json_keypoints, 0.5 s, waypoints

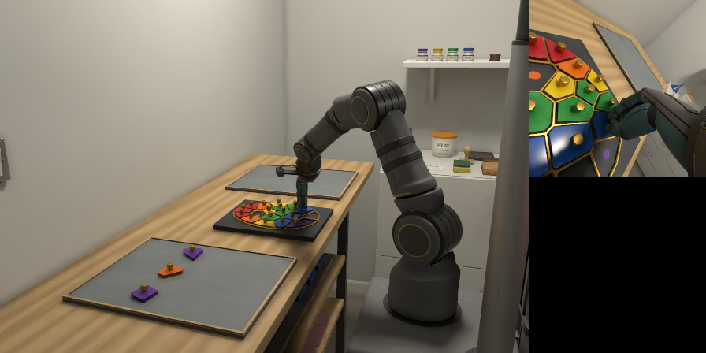R 410 -352 41, -1 2 -100, 32 -95 -3, 5, tips 13 30 105, 20 47 105, 5 47 105. Base. Camera 37 919 512, 34 -90 -28, -94 -35 -2
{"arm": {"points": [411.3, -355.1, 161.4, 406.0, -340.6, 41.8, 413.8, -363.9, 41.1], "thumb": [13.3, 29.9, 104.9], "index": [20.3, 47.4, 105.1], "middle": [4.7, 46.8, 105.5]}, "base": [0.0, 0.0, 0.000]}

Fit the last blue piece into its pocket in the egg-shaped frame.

{"arm": {"points": [411.0, -348.4, 161.5, 405.4, -337.8, 41.3, 414.3, -364.1, 41.8], "thumb": [13.1, 28.3, 104.7], "index": [20.2, 49.0, 105.5], "middle": [4.8, 48.2, 105.3]}}
